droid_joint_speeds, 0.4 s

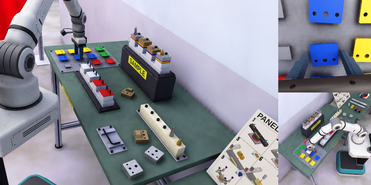R joints -19 49 88 0 43 48, 632 197 25, 0 -1 -100, 48 88 -1, 65. Torso joints 556. Base. Camera -458 -724 691, 77 35 -53, 48 -87 13

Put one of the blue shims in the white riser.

[0.00, -0.01, 0.01, 0.00, -0.01, 0.00, 0.59, 0.000, 0.000, 0.000, 0.000]
